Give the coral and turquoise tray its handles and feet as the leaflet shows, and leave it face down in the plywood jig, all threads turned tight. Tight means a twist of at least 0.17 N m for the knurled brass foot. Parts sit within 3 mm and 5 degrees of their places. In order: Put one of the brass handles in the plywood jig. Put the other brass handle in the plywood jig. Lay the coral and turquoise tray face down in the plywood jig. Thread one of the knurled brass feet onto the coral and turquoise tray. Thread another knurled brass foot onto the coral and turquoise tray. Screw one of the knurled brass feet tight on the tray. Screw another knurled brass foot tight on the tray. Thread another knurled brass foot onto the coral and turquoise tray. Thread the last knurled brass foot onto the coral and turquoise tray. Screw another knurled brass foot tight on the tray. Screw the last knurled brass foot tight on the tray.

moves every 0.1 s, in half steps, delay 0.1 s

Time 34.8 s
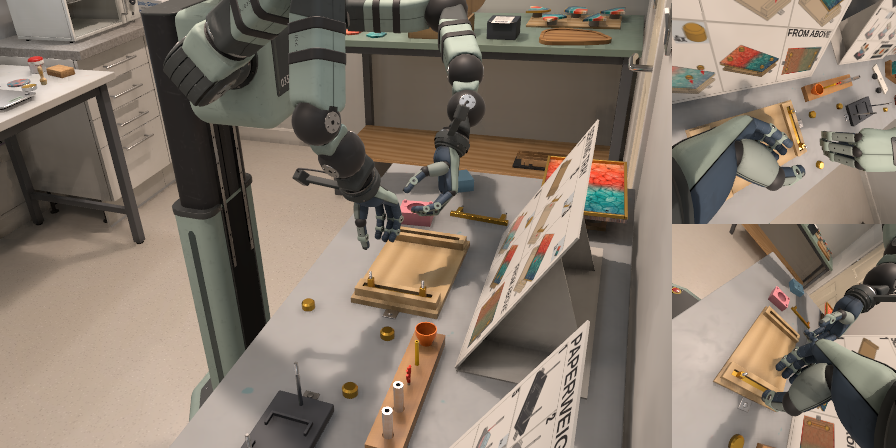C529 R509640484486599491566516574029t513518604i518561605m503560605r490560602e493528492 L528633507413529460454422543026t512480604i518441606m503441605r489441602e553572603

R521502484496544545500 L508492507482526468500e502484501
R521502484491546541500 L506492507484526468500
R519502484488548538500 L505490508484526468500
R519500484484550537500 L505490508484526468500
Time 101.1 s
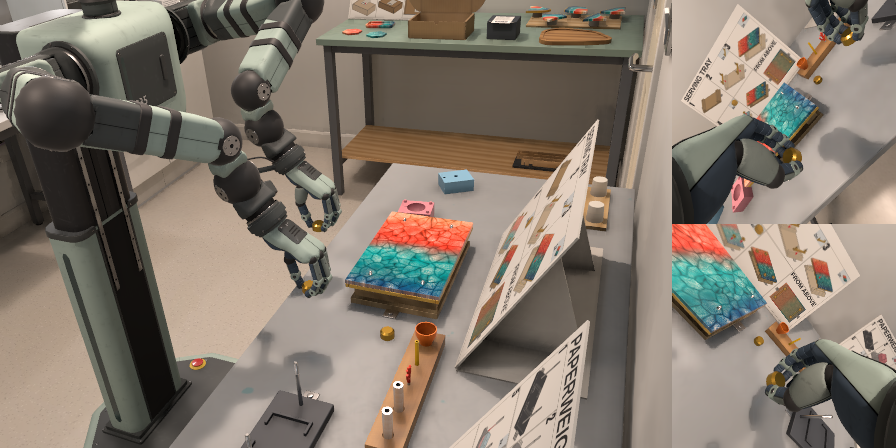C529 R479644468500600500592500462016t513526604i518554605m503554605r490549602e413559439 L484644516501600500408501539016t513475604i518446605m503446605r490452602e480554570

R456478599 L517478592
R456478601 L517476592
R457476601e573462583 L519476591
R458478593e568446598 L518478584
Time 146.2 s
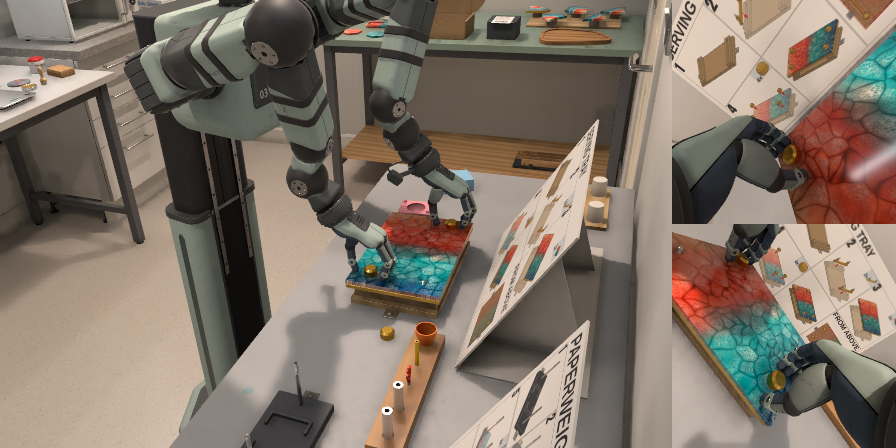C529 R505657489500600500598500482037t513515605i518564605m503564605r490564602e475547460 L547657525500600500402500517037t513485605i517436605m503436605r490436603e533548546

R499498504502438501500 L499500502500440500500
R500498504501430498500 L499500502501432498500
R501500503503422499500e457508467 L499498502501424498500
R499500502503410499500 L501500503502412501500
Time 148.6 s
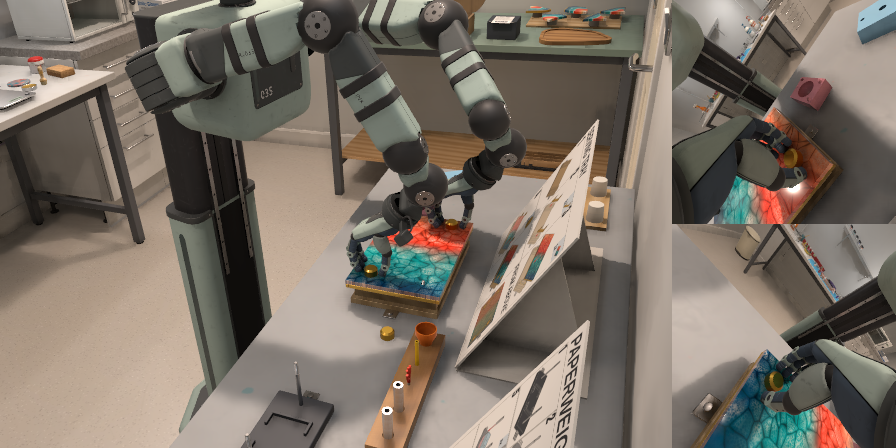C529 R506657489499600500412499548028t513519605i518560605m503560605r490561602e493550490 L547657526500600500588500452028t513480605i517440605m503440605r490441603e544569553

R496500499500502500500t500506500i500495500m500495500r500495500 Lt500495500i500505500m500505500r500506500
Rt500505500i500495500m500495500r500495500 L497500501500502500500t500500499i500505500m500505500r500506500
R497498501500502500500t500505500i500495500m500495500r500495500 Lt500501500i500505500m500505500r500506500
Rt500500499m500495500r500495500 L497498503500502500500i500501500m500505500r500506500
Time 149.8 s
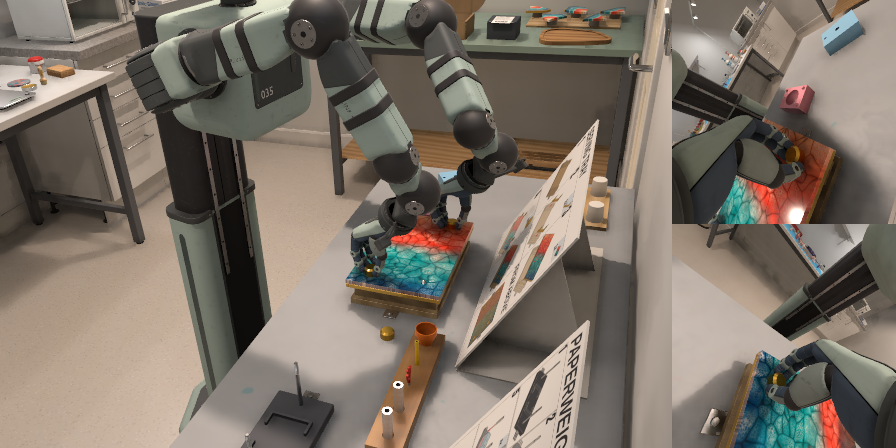C529 R506657489500600500443500582016t513526604i518554605m503556605r490549602e487549475 L547657526499600500556501417016t514476604i518445605m504450605r490453602e533565542

R496500500500608500500i499492498 L496498500498608499500t500487496i500510497
R499498504500608500500 L499500504498606499500t500486496i499511497m500504499e449468470
R499498504498608499500t501515495i499491497m500493497 L499500504497606501500t500485495i499513496m500505498e476476489
R501500503498608499500t501514496i499492498m500493498 L497500501497608501500t500483494i499514495e502482505
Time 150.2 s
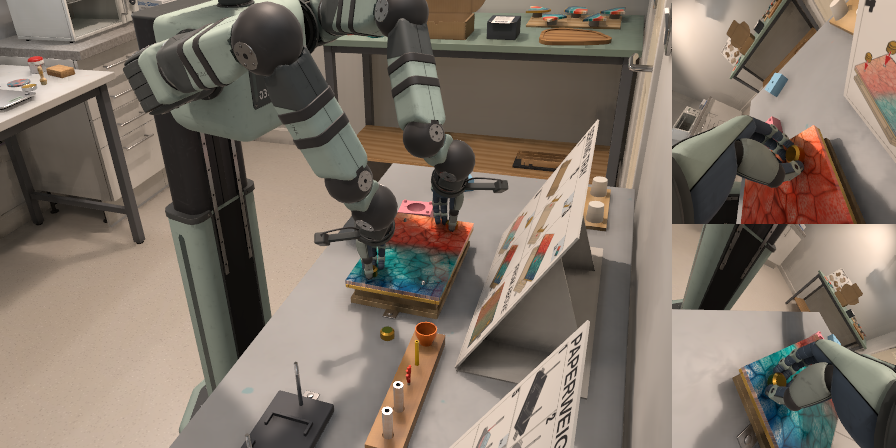C529 R505657489500600500522500598016t513526604i518553605m503556605r490549602e472547457 L547657525500600500478500402015t514475604i518444605m503450605r490453602e524558536

R501500503500608500500t502514496 L497500501498608499500t500482493i499515495m500506497e516484515
R501498503500608500500t502516495i499491497 L498500499498608499500t500482494m501505498e524482522
R502500501498606499500t502518493i499489496m501492497 L498500499497608501500t500483494e525480524
R500500500497602501500t502519493 L496500499497602501500e528480528
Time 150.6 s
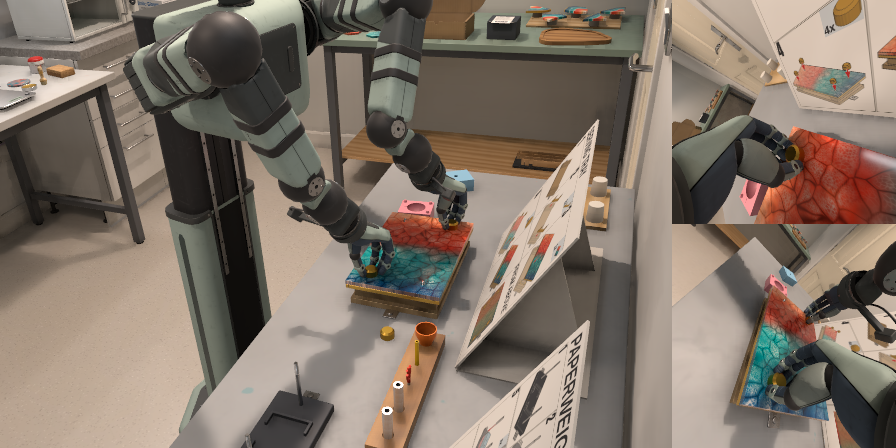C529 R505657490500600501586500551016t513526604i518553605m503556605r490549602e462549449 L547657526501600501414501450014t514475604i517444605m503451605r490453602e528553540

R500500500497598501500e524508511 L494500498497596501500
R500500500498582499500e536506522 L494500498497582503500
R498500499498562499500 L493500497497562503500
R498500499498550499500t502515495i499491497m500492497 L493500497497550501500
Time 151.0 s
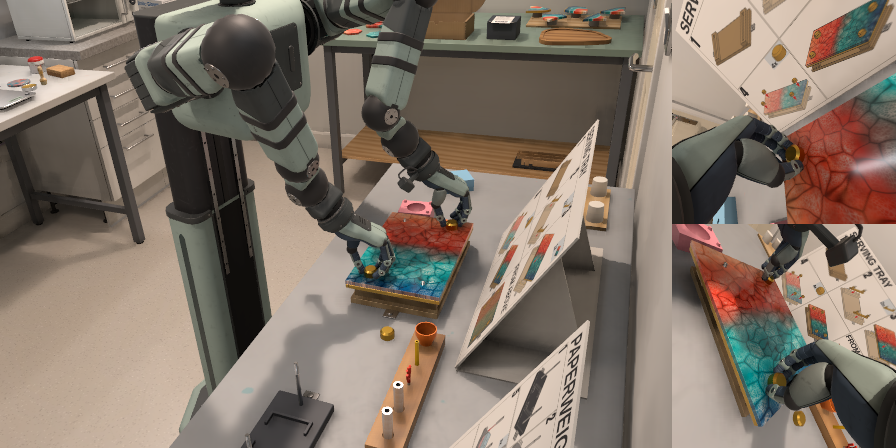C529 R506657490500600500600500492015t513527604i518553605m504556605r490549602e470549454 L548657526501600501400501509014t514474604i517444605m503450605r490453602e532548545

R498500499498548499500t502513496i499492498 L493500497497546501500
R496500499500548500500t502512496m500493497 L491500496497546503500
R496498499500550500500t501513495 L491500496497548503500
R496498499499552502500t501513496i499491497 L491500496499550504500
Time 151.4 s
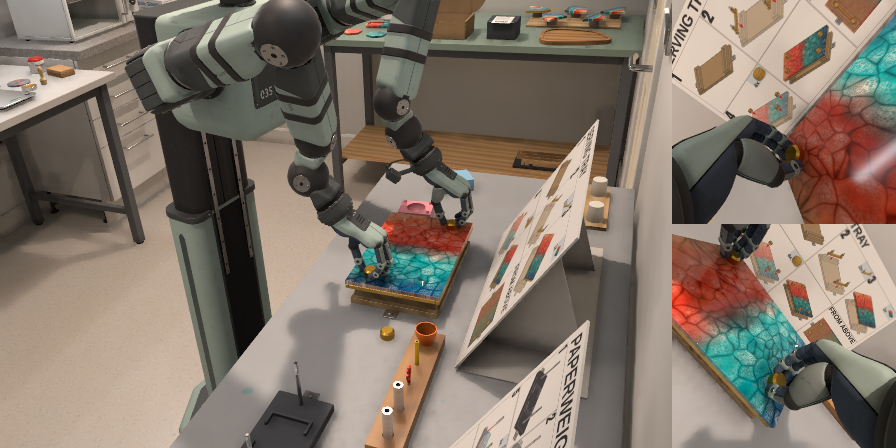C529 R506657490500600501590500457016t514526604i518554605m503556605r490549602e484548472 L548657526501600501410501543014t514474604i517444605m503450605r490453602e537545551

R498498499498552499500t501515495i499490496m500492497e543524561 L488500498499550504500
R496498499498552499500t501513496i499491497m500493498e528530538 L488500498499550504500
R496498499498556499500t501514495 L488500498499556504500
R496498499498564499500t501513496i499493498 L488500498499564504500
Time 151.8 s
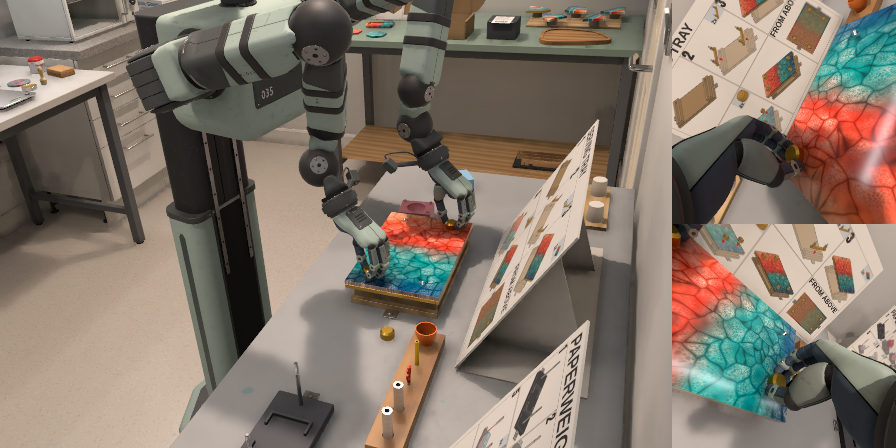C529 R506657490500600500567500426016t513526604i518553605m503555605r490549602e492553484 L548657526501600501433500575015t513474604i517444605m503449605r490453602e545543565

R496498499498568499500 L487500500497568503500
R496498499500578500500 L487498500497578503500
R496498499500594500500e510508530 L487498500499594504500
R494498500498604499500 L489498502499606504500t501484495m500508497
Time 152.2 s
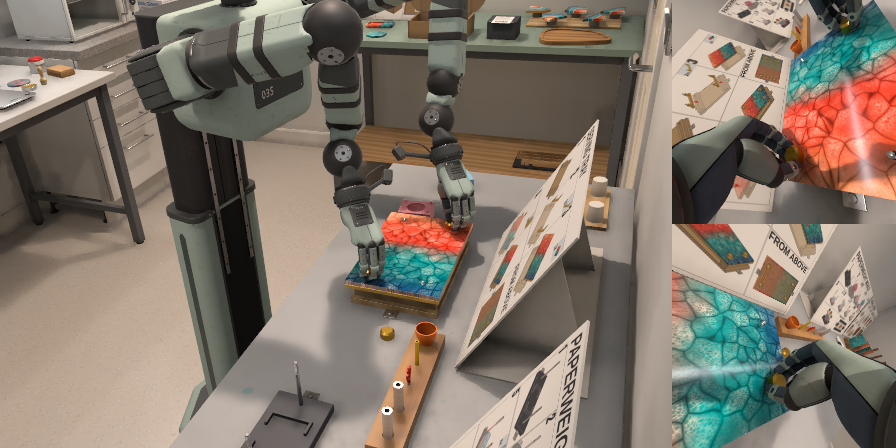C529 R507658489500600500512500401016t513526604i517554605m503555605r490549602e495554491 L548657526502600501486500599015t512474604i517444605m503449606r490453602e550545576

R496498500498608499500t501514496i500491497e507514511 L488498504499610504500
R494498500500608500500t501516495i500490497m501492497e503508508 L490500505499610504500
R494498500500606500500t501518494i499489497 L492500505500610504500
R495498502500608500500t500516495i499490497e500520483 L492498505501610503500t505482494
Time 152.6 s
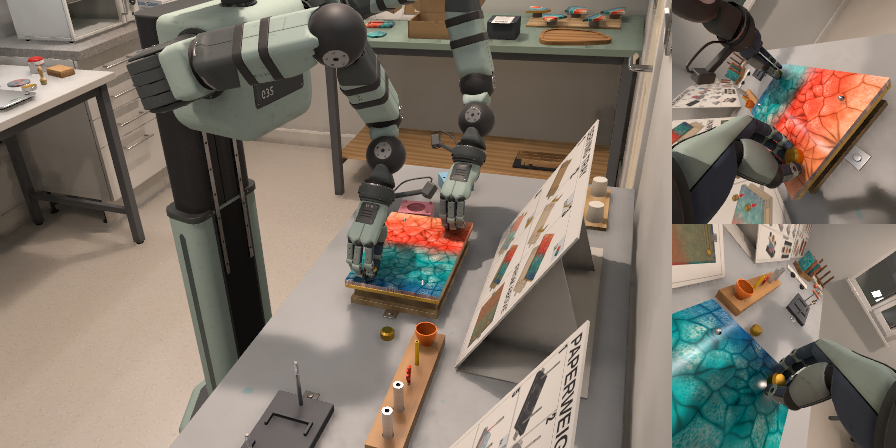C529 R507657489500600499436499423016t513526604i518553605m504555605r490549602e496558492 L548657526501600499563500577015t510476604i517446605m502450605r490453602e550548572

R493498502500608500500t500512496i499492497m500493497e497522473 L493498506501610503500
R495498502500606500500t500513496e493520463 L493500506501610503500
R495498502502608501500t501516495i499490497e484518445 L495500509502610501500i500513496m501505498
R494498504501608498500t501518494i499489497m500492497 L495498509502608501500
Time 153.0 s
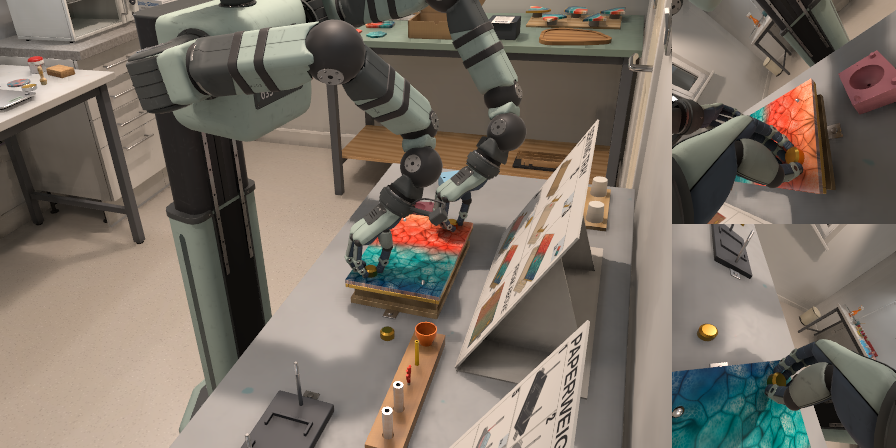C529 R506657489500600499400500495016t513526604i518553605m503555605r490549602e494561483 L548657525500600499600500505015t512476604i517446605m502451605r490453602e545555557

R496498505500606500500t501519493i499489496 L497498507502608501500
R496498505502582501500i499488496m501491496 L497500507502584501500
R498498506500540500500 L499498508502542501500
hold
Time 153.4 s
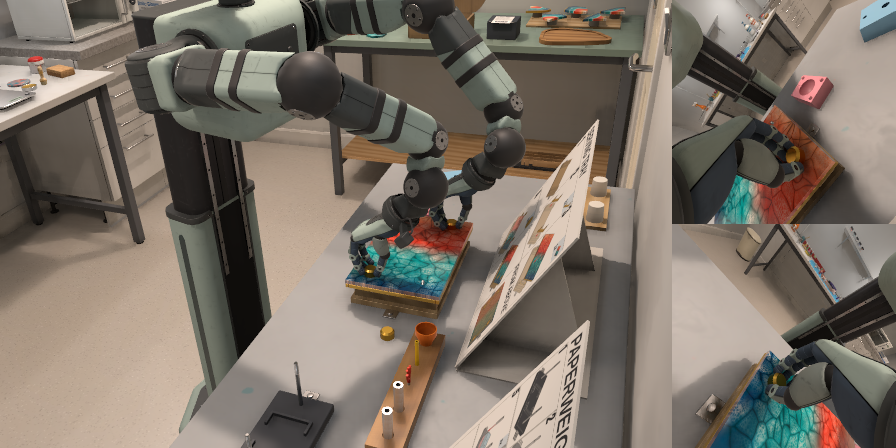C529 R506657488499600500414499550015t513526604i518553605m503555605r490549602e486567467 L547657525500600500586500449015t513476604i517446605m503452605r490453602e536559545

Rt501512496i499493498m500493497
Rt501514495i499492497
R500498506t500508498i499496499m500496499 Lt501490497i500507498m500502499
R501498509501498498500t500501500i500499500m501500500 L501498509502496501500t501500500i501500500m500501500
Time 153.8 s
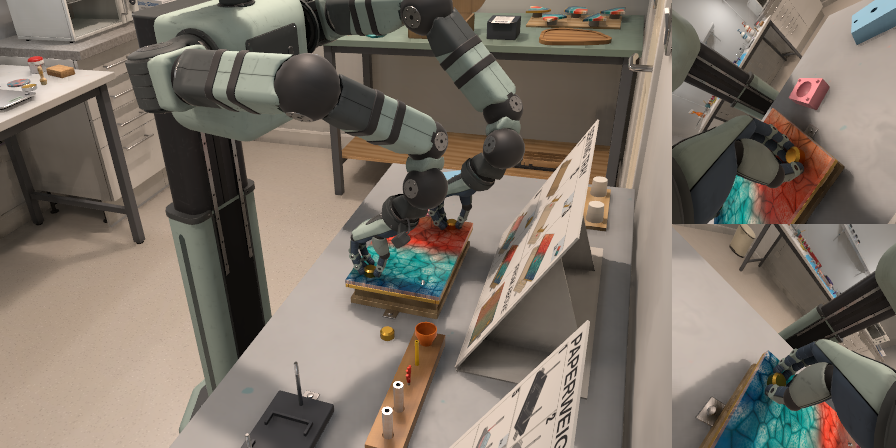C529 R506657488499600500414499551016t513526604i518553605m503555605r490549602e486567467 L547657525500600499586500448015t513476604i517446605m503451605r490453602e536559545

R501498509501496498500t500499500i500501500m501501500r500501500 Lt500501500i500499500m500499500r500499500
Rm500501500 L501500509501496498500
R500498506500492500500m500501500r500502500 L500500506501490498500t501500500i499499500m500499500r500498500
R500498504500484500500t499500500i500500499m500502500r500502500 L500498506502482501500t501500500i500498500m500499500r500498500
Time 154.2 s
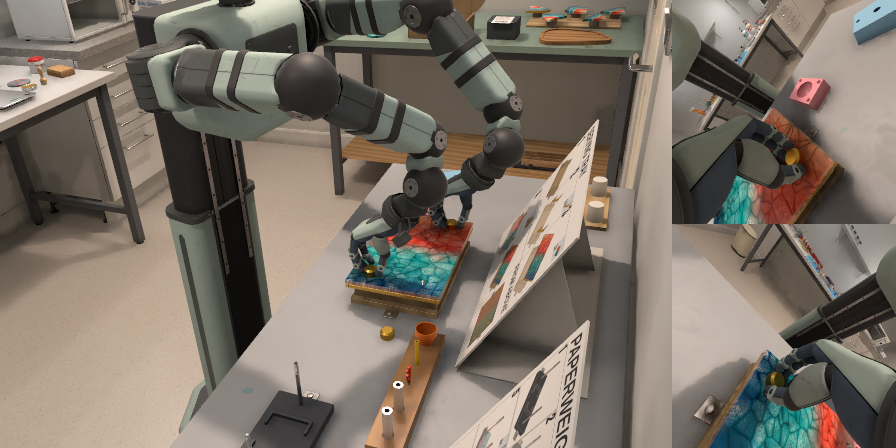C529 R506657489499600500413500550020t514523605i519556605m504557605r490550602e486567467 L547657526500600499587499450019t512479605i518445605m503450605r490452602e536559545

R500498504501460498500t498496500i500504500m500505500r500506500 L500498506502462501500t501504500i500495500m500494500r500494500
R500498504501428498500t498491500i499508500m500508500r500511500 L500500506500430500500t501507499i500492500m500487499r500492500
R499498504500408500500i499509500r500512500 L498500506500408500500t501508499i500492500m501485499r500488500
R499498504500402500500t500495500i499505500m500503500 L498498506500402500500t500504500i500496500m501491500
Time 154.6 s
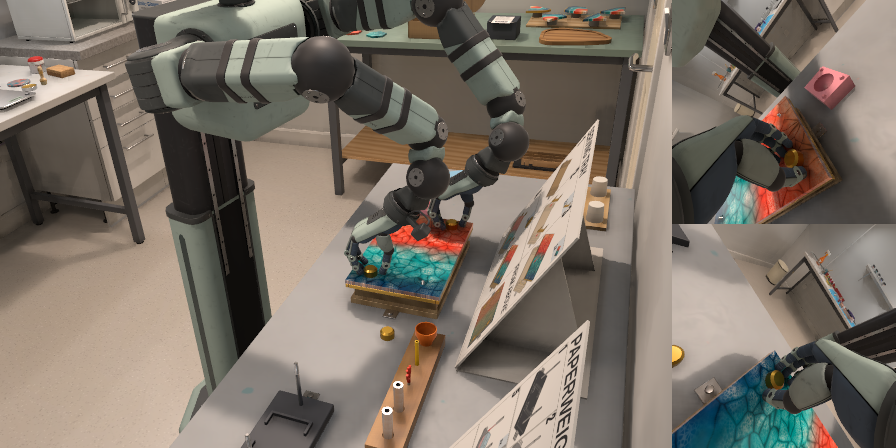C529 R507657490500600500400500503034t512517605i518563605m504564605r490560602e493562481 L547657526500600500600500497034t513485604i517438605m503439605r490444602e544556555

R497498501498402499500i500501500 L497496501501402498500t499500500m501497500r500492500
R496498499498402499500 L494498498501402498500e530474569
R494498498500402500500e506476547 L493498497500402500500m500501500
R496498499500402500500e501486520 L494498498500402500500t500499500
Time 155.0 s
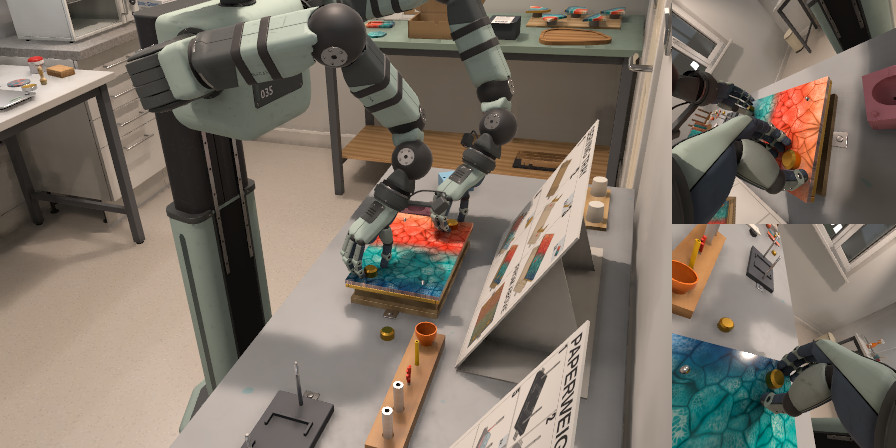C529 R506657490500600500425499434036t512515605i518564605m504564605r490564602e496555495 L547657527500600500575500566037t512485604i517436605m504436605r489436602e550550570

R498498499500402500500e499490508 L497498497500402500500
R498500499500404500500e497488501 L497498497500404500500
R496500500503404499500e496490494 L498498499503404499500
R496500500503402499500e494490483 L497498497503402499500
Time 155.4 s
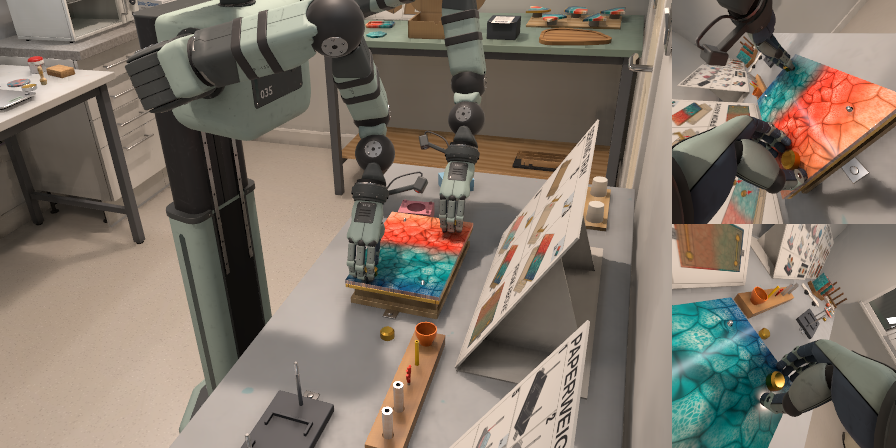C529 R506657490499600500481499402036t512515605i518564605m504564605r490564602e496553496 L547657526499600500520500598036t512485604i517436605m503436605r489436602e552547578

R496500500501408498500 L497500497501406498500
R496500499501418498500e492500469 L497500497501416498500
R498498499500424500500e489504451 L499500497503422499500
R498500499500428500500 L499500497503428499500
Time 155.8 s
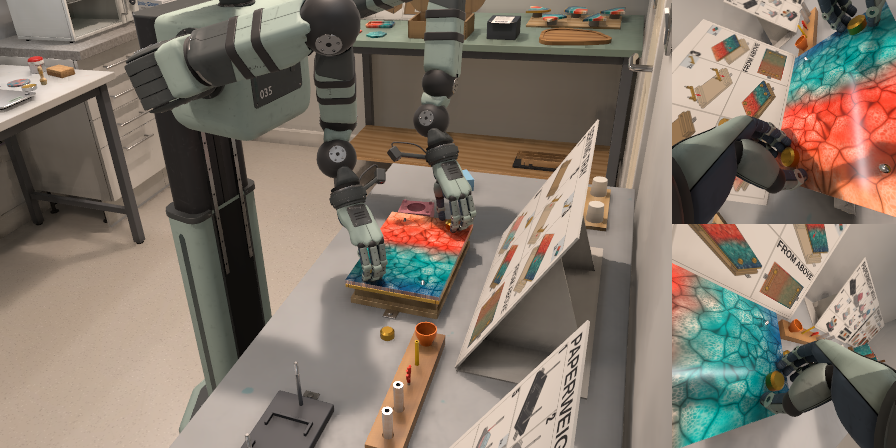C529 R506657490499600500552500415036t512515605i518564605m504564605r490564602e494552489 L546657526499600501448499585036t512485604i517437605m503436605r489436602e548544571

R496500499501434498500 L499500497501432498500
R496498499501438498500e474478450 L496500499501436498500
R498498499501460498500 L498498499501458498500
R497498501500486500500
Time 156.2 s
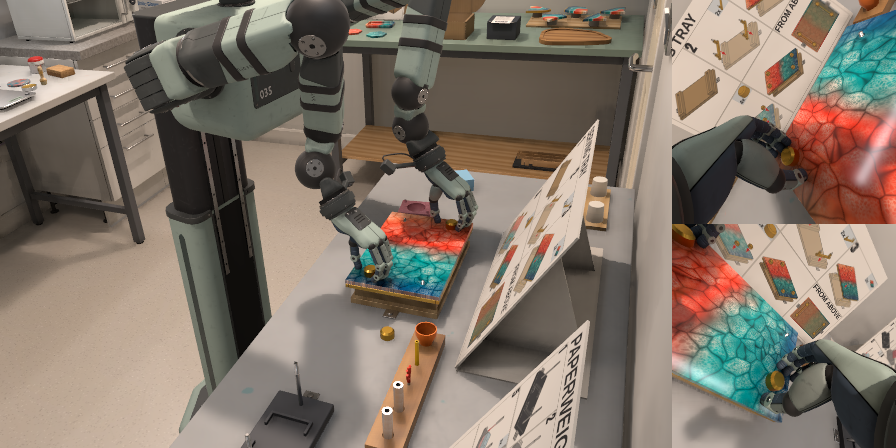C529 R506657489501600500583500444036t512515605i518564605m504564605r490564602e489549481 L546657525500600500417500556036t512485604i517437605m503436605r489436602e541545557

hold
R500498504500500500500
hold
hold
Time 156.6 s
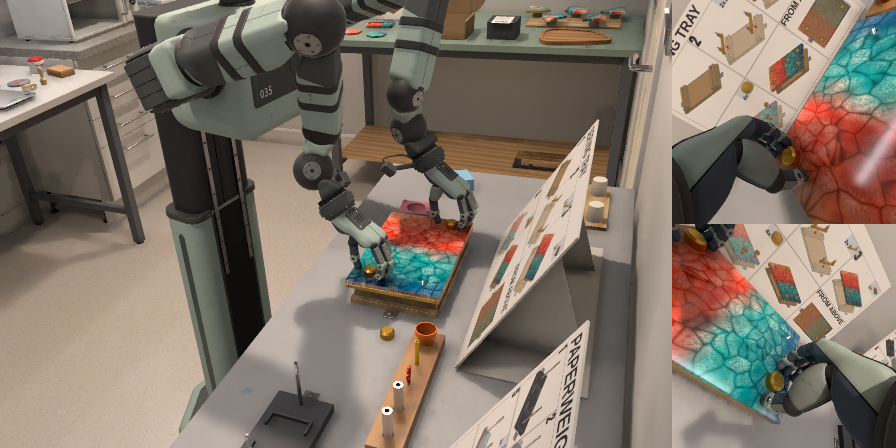C529 R506657490500600500584500445036t512515605i518564605m504564605r490564602e489549480 L547657526500600500417500555036t512485604i517437605m503436605r489436602e540545556

hold
hold
L498498499
R497500501 L499498497
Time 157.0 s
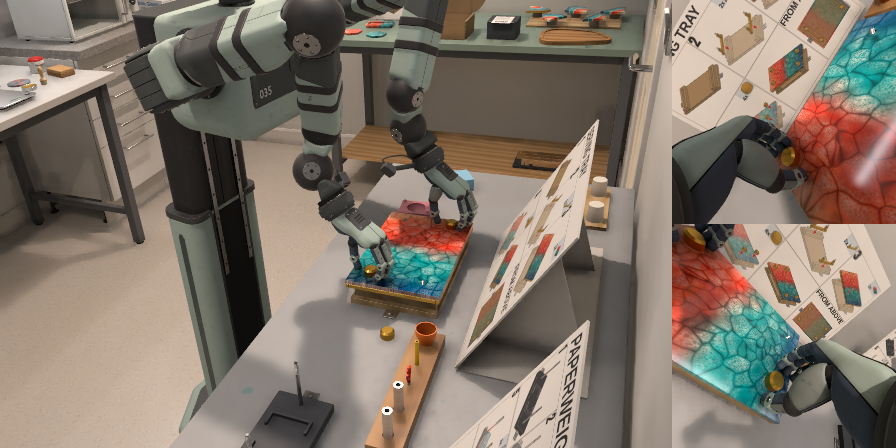C529 R506657489500600500584500445036t512515605i518564605m504564605r490564602e489549480 L546657525500600500417500556036t512485604i517437605m503436605r489436602e540545556

hold
hold
hold
Rt500504500i500497500m499497500r500497500 L499498502t500497500i500504500m500503500r500503500
R497500501500502500500t500506500i500495500m499495500r500495500 L502498501t500495500i500505500m500505500r500505500
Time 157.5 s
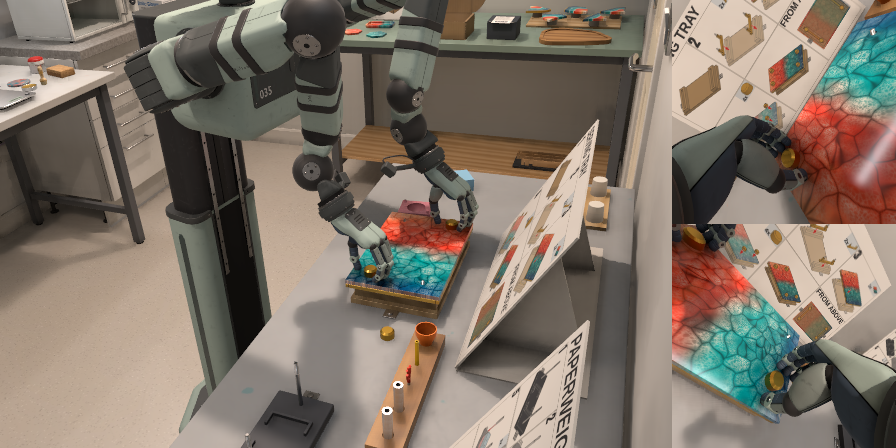C529 R506657489500600500583500445035t512516605i518563605m504564605r490563602e489549480 L547657525500600500417500556035t512484604i517437605m503437605r490436602e540545556

Rt500506500i500495500m500495500 L502498501500502500500i500505500
R499498502500502500500t500505500i500495500m500495500r500495500 Lt500496500i500506500m500505500r500505500
R499498502t500505500i500495500m500495500r500495500 L499500502500502500500t500496500i500505500m500504500r500505500
R497498501500502500500t500505500i500495500m500495500r500495500 Li500506500m500504500r500505500
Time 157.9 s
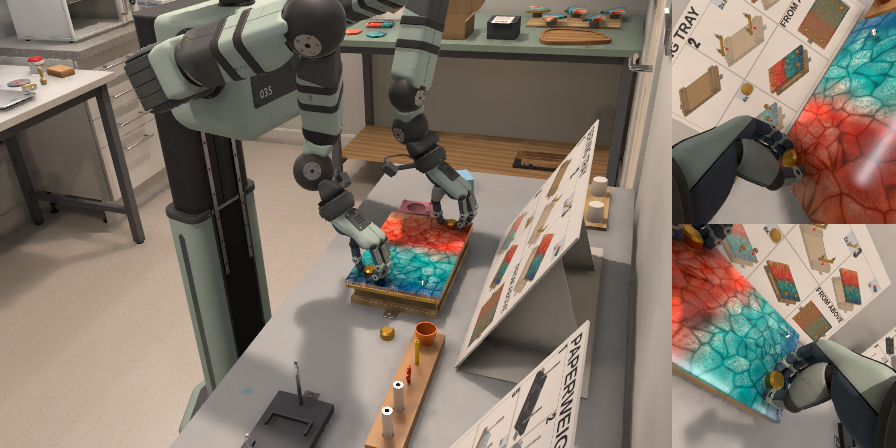C529 R506658489500600500583500444022t513522605i518557605m503557605r490557602e489549480 L547657525500600500418500557023t513479604i517444606m503443605r490443602e541545557

Rt500505500i500495500m500495500r500495500 L497498501500502500500t500496500m500505500r500505500
R497500501500502500500t500499500i500499500m500495500r500495500 Lt500496500i500500499r500505500
R497500501500504500500m500495500r500495500 L497500503500502500500t500501500i500502499m500501500r500505500
R497500503500506500500t500508498i499495499m500499499r500495500 L497500503500506500500t501493498i500507498m500502499r500505500
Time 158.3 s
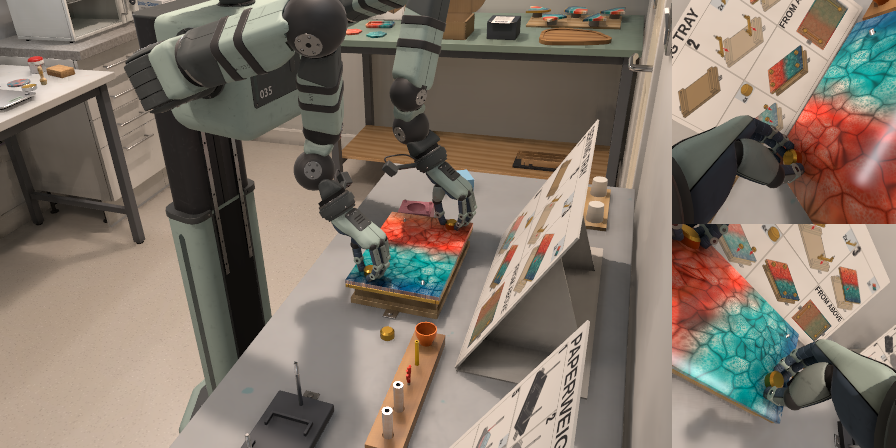C529 R506657489500600500581500442020t513522605i518556606m503553606r490551602e490549481 L547657525500600500418500558019t513477605i518445605m503445606r490449602e541545557

R497500503498514499500t501517495i499491497m500499498 L497500503500516500500t501486495i500512497m500504498
R497498503498526499500t502519494i499489497m500498498 L495498502500528500500t502480494i499514496m500506498
R499498504500544500500t502518494m500496498e513518522 L497498503499544502500t501481494m500506498
R499498502500560500500t502516496 L497498503499560502500i499514496m501507498
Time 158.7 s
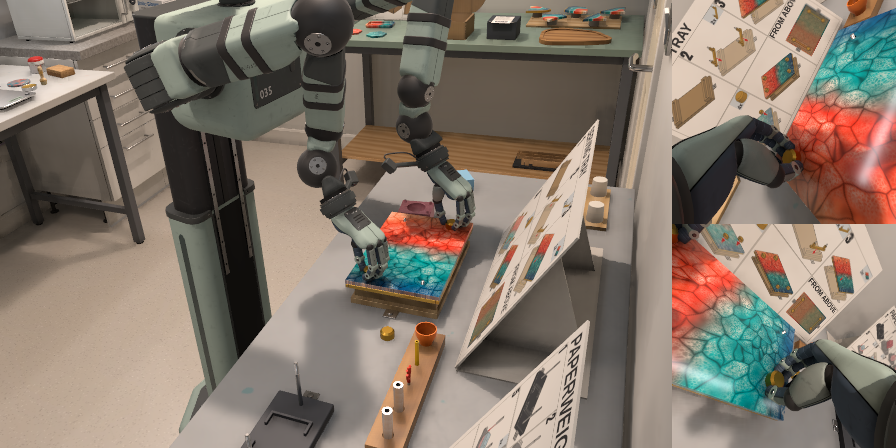C529 R506658490500600500568500427016t512526604i518555606m503554605r490548602e492551486 L547657525500600501432499573015t514474604i518447605m503445605r490452602e545544565

R500498500500570500500e512518526 L499498502498570499500t500483494i499514495m501508497
R500498500498580499500 L499498502496580499500
R500498500498586499500 L499498502497588501500
R499498502500588500500 L499498502497592501500
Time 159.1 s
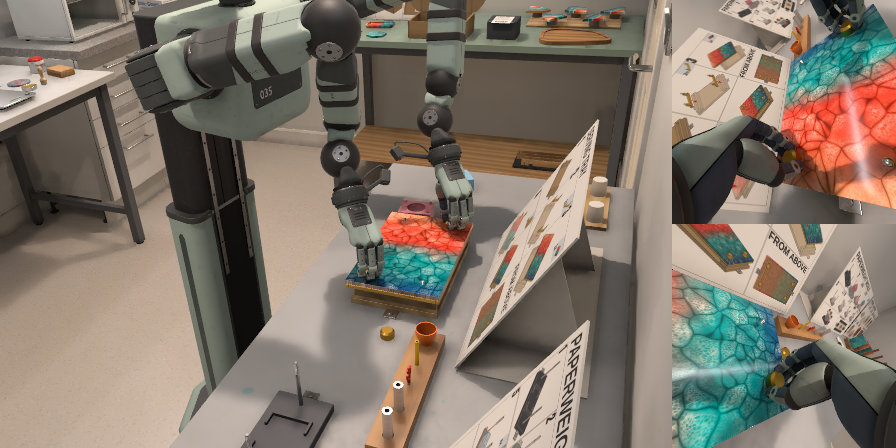C529 R506658490500600500516500401016t511525605i518555606m503554605r490548602e495554492 L547657526500600500483500599015t514474604i517448606m503446605r490452602e551545577

R498498499500590500500t505518494i499488496m501494498e505514508 L499498502498592499500
R496500499500590500500t506519493i499487496m501493498e505508510 L499498502498590499500
R498498499500574500500t506520492i499486495e503502510 L499496502500576500500t498482493
R497498501500540500500 L499496502500542500500
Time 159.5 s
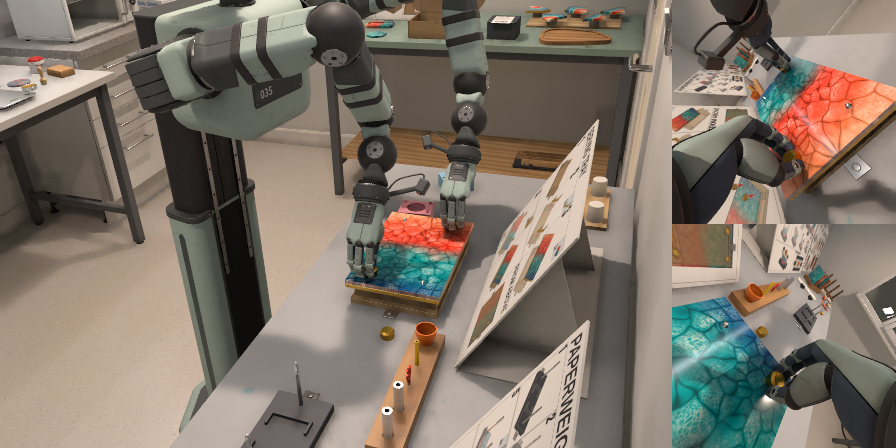C529 R506658490500600500454500411016t510526604i518555606m503554606r490548602e496556493 L547657526500600500546500589015t516474604i517447606m503446605r490452602e551547575

Rt506521492m500492497 L498498499500514500500
R496498500t507521492 Lt495482493i500514495m501506497
hold
hold
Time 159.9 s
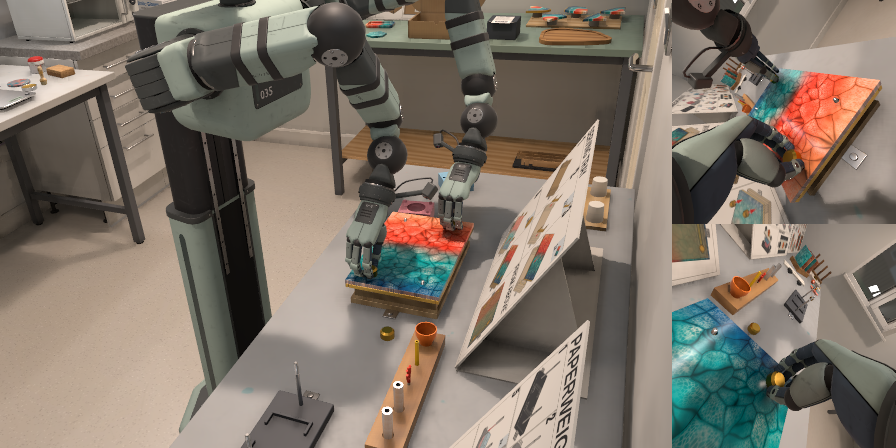C529 R506658490500600500449500414016t511526604i518555606m503554605r490548602e496556493 L547657526500600500551500586015t515474604i517447606m503446605r490452602e551548574

hold
L496496499
hold
Lt494483493
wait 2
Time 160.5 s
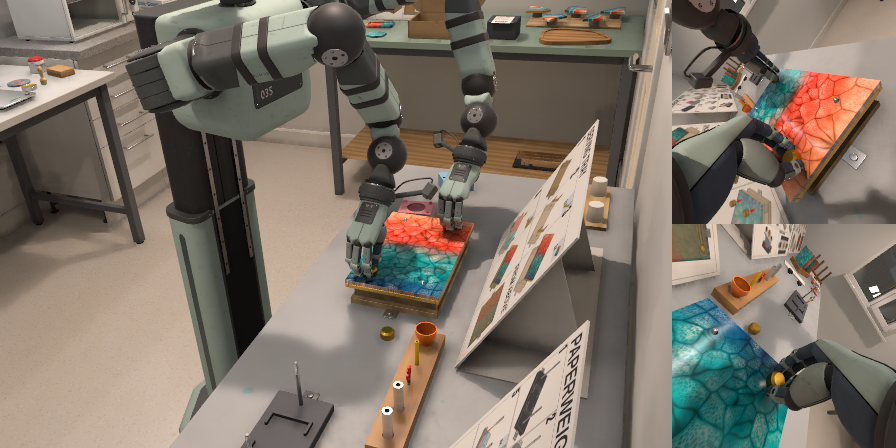C529 R506658490500600500450500414016t511526604i518555606m503554605r490548602e496556493 L547657526500600500551500586015t515475604i518448605m503446605r490452602e551548574

R496498500500536500500 L498496499500536500500
R496498500500564500500e500516487 L499498497500564500500
R496498499500548500500 L499498497500548500500
R496498500
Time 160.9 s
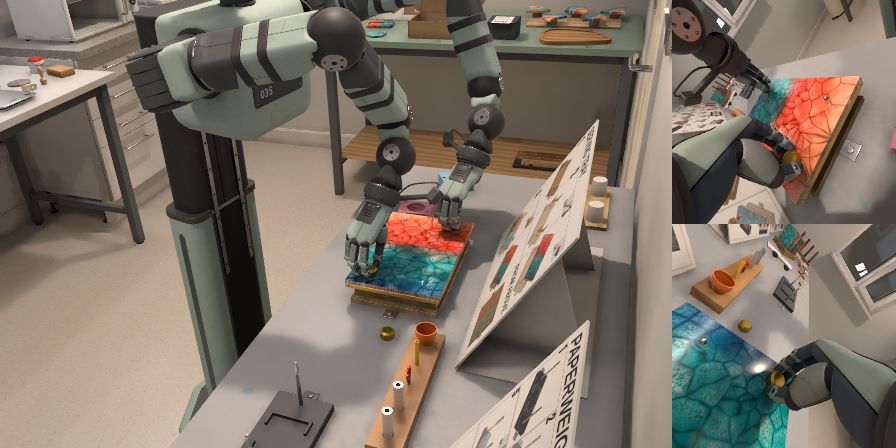C529 R506658489500600499428500431016t511526604i518555606m503554605r490548602e496558491 L547657526500600500572500569016t514476604i518448605m504447604r490452602e550550570

Rt508521492
Lt495481493i500512496m500505498
R496498500502506501500 L499498497498506499500
R496498500502536501500e499506491 L499498497498536499500
